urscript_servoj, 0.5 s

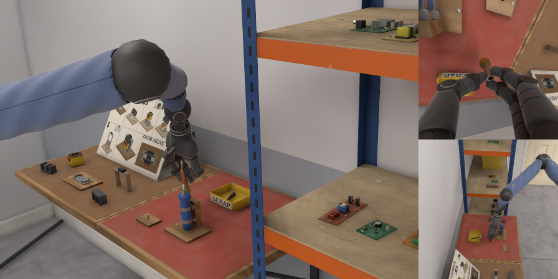R joints 113 44 -120 113 -49 6 51, 770 -152 118, 20 33 -92, -33 91 25, 2, tips 0 -15 176, 15 14 179, -15 5 176. Torso joints 581. Base. Camera 91 -1566 800, 45 83 -34, 87 -50 -7
servoj([1.9786, 0.7760, -2.0923, 1.9772, -0.8608, 0.1093, 0.8967])
rq_move(252)
set_thumb([0.000, -0.015, 0.176])
set_index([0.015, 0.014, 0.179])
set_middle([-0.015, 0.005, 0.176])
set_torso([0.581])
set_base([0.000, 0.000, 0.0000])

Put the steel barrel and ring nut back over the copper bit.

servoj([2.1253, 0.8689, -2.0605, 2.0781, -0.9933, 0.1220, 1.1377])
rq_move(255)
set_thumb([0.000, -0.008, 0.174])
set_index([0.015, 0.004, 0.175])
set_base([0.000, 0.000, 0.0003])
